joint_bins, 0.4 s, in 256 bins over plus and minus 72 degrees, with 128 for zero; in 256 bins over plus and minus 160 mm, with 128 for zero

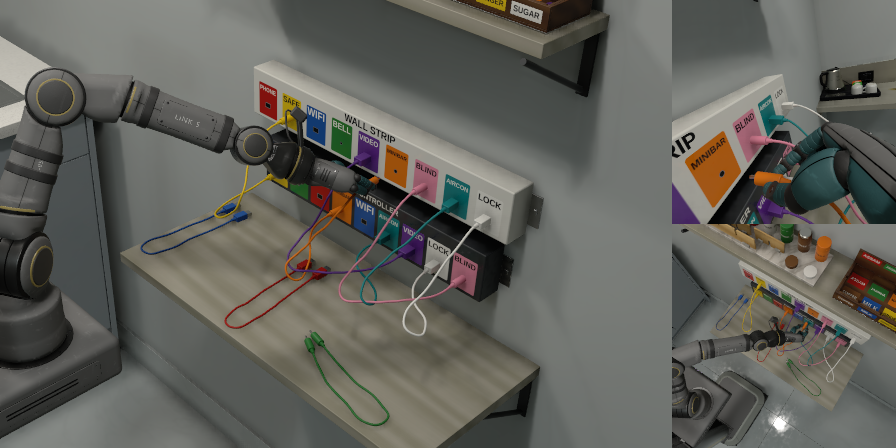R joints -30 29 -62 102 -4 2 101, 595 -247 281, 84 -1 -54, -1 -100 0, 2, tips 14 30 104, 14 50 105, 6 38 53. Torso joints 573. Base. Camera -462 -1205 1139, 60 58 -55, 71 -70 3

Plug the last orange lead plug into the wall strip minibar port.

130 128 130 128 128 127 127 1 127 123 130 127 133 130 128 127 129 128 128 128 128
